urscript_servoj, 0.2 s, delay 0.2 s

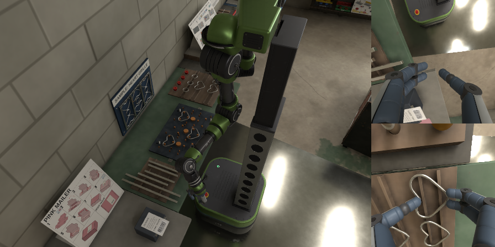R joints 60 -4 73 43 -54 100, 310 -493 819, 0 0 -100, -100 1 0, 43, tips 0 -30 129, 12 30 131, -12 31 131. L joints 76 -22 106 -40 -82 -91, 71 471 920, 0 0 -100, -94 34 0, 22, tips 0 20 146, 12 -19 147, -12 -19 147. Torso joints 833. Base. Camera -174 1029 2211, 29 -58 -76, -91 -42 -4
servoj([1.0413, -0.0726, 1.2745, 0.7470, -0.9510, 1.7380]) # right
rq_move(168) # right
set_thumb([0.000, -0.030, 0.129]) # right
set_index([0.012, 0.030, 0.131]) # right
set_middle([-0.012, 0.031, 0.131]) # right
servoj([1.3248, -0.3798, 1.8495, -0.7003, -1.4243, -1.5831]) # left
rq_move(211) # left
set_thumb([0.000, 0.020, 0.146]) # left
set_index([0.012, -0.019, 0.147]) # left
set_middle([-0.012, -0.019, 0.147]) # left
set_torso([0.833])
set_base([0.000, 0.000, 0.0000])

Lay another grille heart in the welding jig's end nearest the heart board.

servoj([1.0382, -0.0999, 1.3498, 0.7258, -0.9948, 1.7534]) # right
rq_move(197) # right
set_thumb([0.000, -0.021, 0.125]) # right
set_index([0.012, 0.022, 0.128]) # right
set_middle([-0.012, 0.023, 0.128]) # right
set_base([0.000, 0.000, 0.0002])
